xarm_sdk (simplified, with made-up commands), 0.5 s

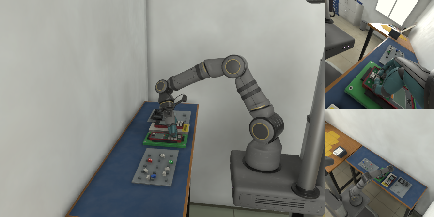R 411 -17 25, -28 0 -96, -2 100 0, 4, tips 14 28 91, 15 51 91, 6 37 62. Base. Camera 277 1026 538, 17 -92 -35, -98 -18 0
arm.set_servo_cartesian([411.0, -16.8, 24.6, 179.8, -16.0, -178.7])
arm.set_gripper_position(38)
arm.move_thumb(14.3, 27.5, 90.6)
arm.move_index(15.0, 50.7, 91.3)
arm.move_middle(5.7, 36.9, 62.0)
base.move(0.0, 0.0, 0.0)

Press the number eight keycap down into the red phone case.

arm.set_servo_cartesian([411.2, -17.0, 24.3, 179.9, -16.0, -178.7])
arm.set_gripper_position(35)
arm.move_thumb(14.7, 27.5, 89.8)
arm.move_index(14.9, 48.2, 91.4)
arm.move_middle(5.7, 36.9, 59.0)
